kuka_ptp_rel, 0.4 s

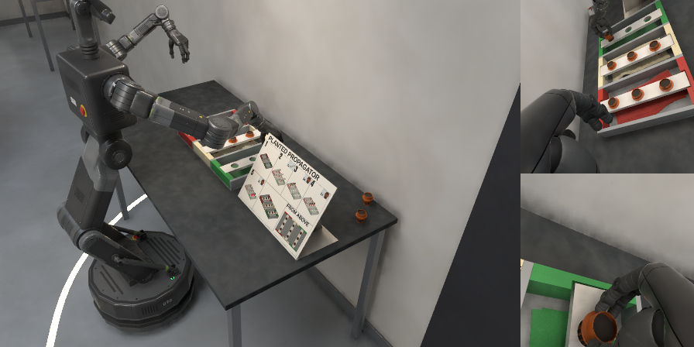R joints 57 42 -70 75 32 -65 72, 593 -328 87, 0 0 -100, 87 -50 -1, 28, tips 16 24 125, 24 65 126, 7 68 125, -10 43 56, -22 42 51. L joints 66 41 -31 70 89 -102 -55, 523 296 333, -1 0 -100, -20 98 0, 72, tips 15 -3 124, 24 -90 126, 6 -90 125, -10 -40 66, -21 -39 60. Torso joints 394. Base. Camera -545 -1579 1157, 53 61 -59, 76 -65 1

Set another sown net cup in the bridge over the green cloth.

R: PTP_REL {A1 0.48, A2 -0.34, A3 -2.23, A4 -1.21, A5 0.22, A6 1.61, A7 1.21}
R: GRIP(12.8)
L: PTP_REL {A1 0.11, A2 -0.01, A3 0.00, A4 -0.02, A5 0.01, A6 -0.08, A7 0.06}
L: GRIP(71.7)
SET_torso({t1 -0.9})
